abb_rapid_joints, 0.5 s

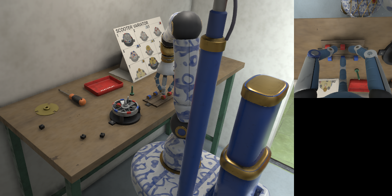R joints -19 6 -62 118 6 59 -106, 329 -228 63, 1 0 -100, 50 86 0, 34, tips 0 -25 147, 21 12 147, -22 13 147. Torso joints 413. Base. Camera -329 700 667, 55 -67 -50, -75 -66 6
MoveAbsJ [-18.6,6.0,-62.1,117.7,6.3,59.1,-106.4], vmax, fine, tool0;
g_MoveTo 33.8;
Set_thumb [0.0,-24.9,146.9];
Set_index [21.4,12.4,146.8];
Set_middle [-21.7,12.5,146.7];
Set_torso [413.0];
Set_base [0.0,0.0,0.0];

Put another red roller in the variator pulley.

MoveAbsJ [-17.4,11.9,-62.9,120.5,13.2,54.3,-112.6], vmax, fine, tool0;
g_MoveTo 33.5;
Set_index [21.4,12.3,146.7];
Set_middle [-22.1,12.7,146.7];
